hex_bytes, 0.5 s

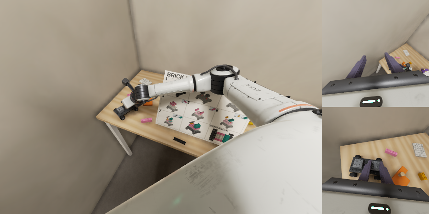R -199 484 458, -48 73 48, 71 0 71, 30. L -364 48 194, -38 67 64, 77 -17 62, 72. Base. Head -27 49. Camera 542, 0 75 66, 100 0 0

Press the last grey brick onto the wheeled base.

77480C8787FC7A880CFFF800800800800800800708800800800800800
